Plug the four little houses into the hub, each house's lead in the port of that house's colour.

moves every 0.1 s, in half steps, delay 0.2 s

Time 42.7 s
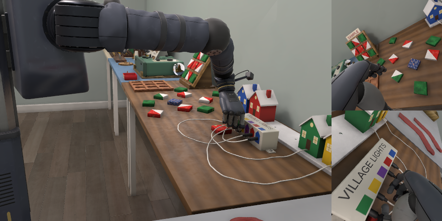C518 R561592500499599510525510404016t517525607i517569607m507543571r490541564l478539558e530509451 L467537598500600500416500445096t515512623i521394624m504394625r487393622l472396602e381535589

R467430491i500499500r500500501
R461432491r500499501
R463442493
R469454493
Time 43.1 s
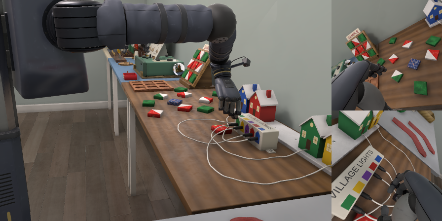C518 R554578498500599511525510404016t517525607i517569608m507544574r490541565l478539559e532500445 L467537598500600500416500445096t515512623i521394624m504394625r487393622l472396602e381535589

R477468494
R488478497
R494490499
hold
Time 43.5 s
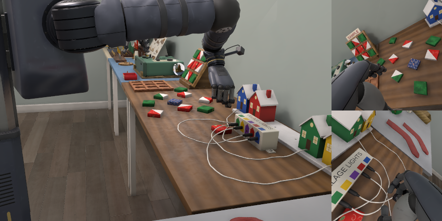C518 R550570497499599511525510404016t517525607i517569608m507544574r490540566l478539559e532495443 L467537598500600500416500445096t515512623i521394624m504394625r487393622l472396602e381535589

hold
hold
hold
hold
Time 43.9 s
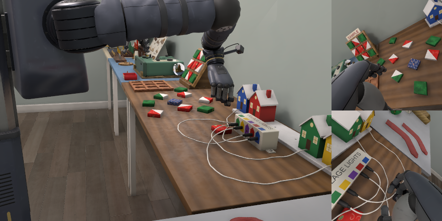C518 R549570497499599510525510404016t517525607i517569608m507544574r490540566l478539559e532495443 L467537598500600500416500445096t515512623i521394624m504394625r487393622l472396602e381535589

hold
hold
hold
hold
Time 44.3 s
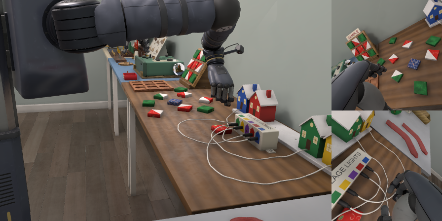C518 R549570497499599510525510404016t517525607i517569608m507544574r490540566l478539559e532495443 L467537598500600500416500445096t515512623i521394624m504394625r487393622l472396602e381535589

done
